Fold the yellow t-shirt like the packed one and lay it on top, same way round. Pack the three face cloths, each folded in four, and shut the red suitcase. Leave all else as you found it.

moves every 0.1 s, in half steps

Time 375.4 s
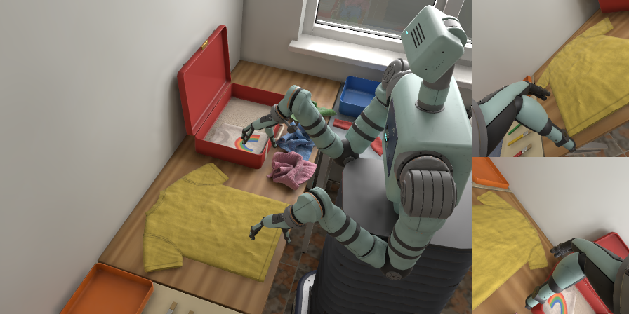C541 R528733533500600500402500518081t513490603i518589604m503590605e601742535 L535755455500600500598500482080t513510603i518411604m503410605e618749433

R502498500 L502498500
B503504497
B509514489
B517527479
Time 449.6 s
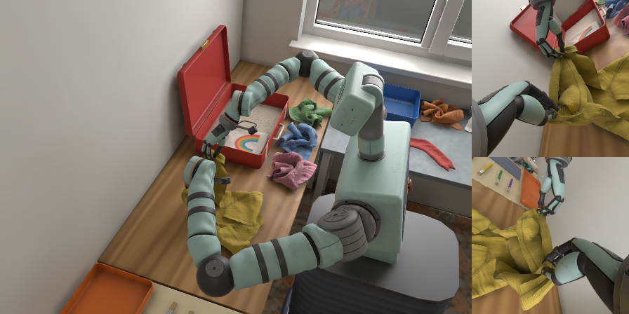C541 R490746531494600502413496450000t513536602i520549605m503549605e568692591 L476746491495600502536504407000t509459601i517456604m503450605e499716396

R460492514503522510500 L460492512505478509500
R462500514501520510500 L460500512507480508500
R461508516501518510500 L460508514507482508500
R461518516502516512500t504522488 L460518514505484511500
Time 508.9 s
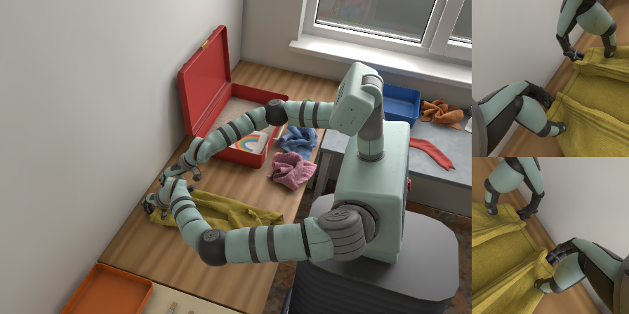C541 R457786531500600500400500509040t513513605i518565605m503565605e545723562 L446786502500600500583500445039t512486604i518435605m503434605e498726423

L502502499t501501500
R502502499
hold
hold
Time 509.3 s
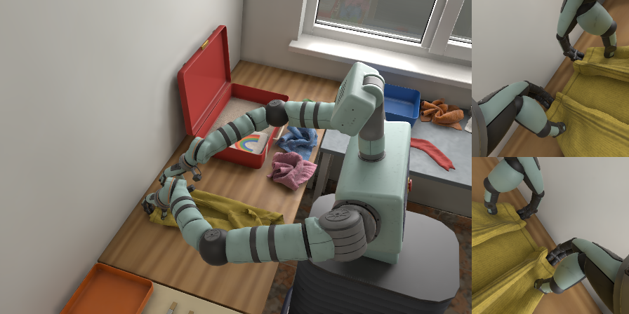C541 R457786531501600500400501510039t513513605i518565605m503565605e544723562 L446786502500600500583500445039t512486604i518435605m503434605e498726423

Lt502502501
hold
L502500499
hold
Lt502501500m500501500
R504502501t500504500i500498500m500499500 L504500499t501497500i500502500
R506500500t500510498i500494499m501497499 L505500496t501490498i500506499m501504499
R508500500t501520496i500488498m501493499 L507500496t502480496i499513498m501507498
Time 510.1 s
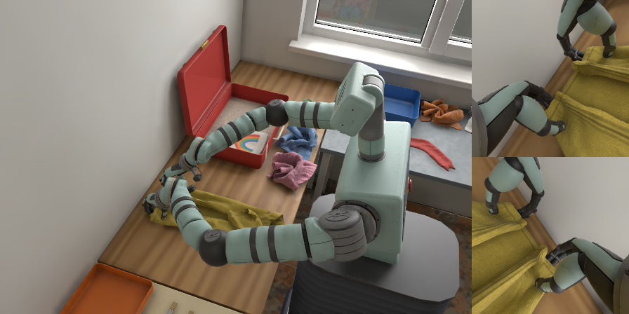C541 R457786531501600500400501509033t513517604i518562605m503564605e545723562 L447786501500600500583500445032t512482604i518438605m503436605e498726423

R508502500t503530490i500481495m501489497 L507500496t503471490i499519495m501511497
R508500500t503528490i499482495m500489497 L505500496t503473490i499518495m500511497
R508498500t502518493m500491498 L508500498t502484494m500508499
R508498500t501510497i499491498 L510498497t501491498i500509498m500505500
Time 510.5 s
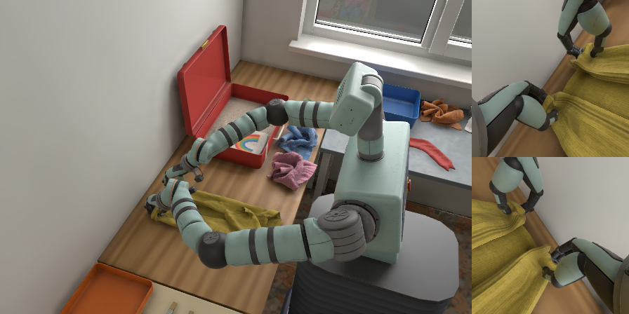C541 R458787531500600500400500509004t514536600i517551603m504554603e545723563 L447787501500600500583500445003t514463599i517449603m504447603e498726422

R508498500t501507498i500492498m500496500 L507498496t501494499i500508499
R510500499t501508498i500491498m500495500 L507500496t501494498i500509498m500504500
Rt500506498i500492498 L507502496t500496499i500508498
R508502500t501509497i500490497m500494499 L507502496i500508498
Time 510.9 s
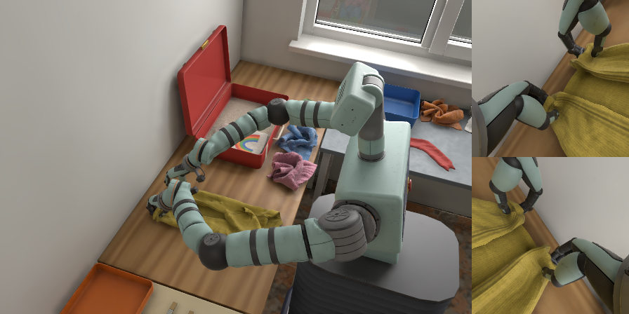C541 R460787531500600500400500509003t514536601i517551604m504552604e546723564 L449787500500600500583501445002t514464601i517449604m504449604e498726420

R508502500t501508497i500490497 L507504496t500496499
R508502500t502515493i500486495m500493497 L506504494t501488495i499513495m500505498
R508502500t501516493i500485495m500492497 L506502494t501487495i499514495m500506498
R508502500t502519490i499483493m500491496 L507502496t502482491i499518493m500508497
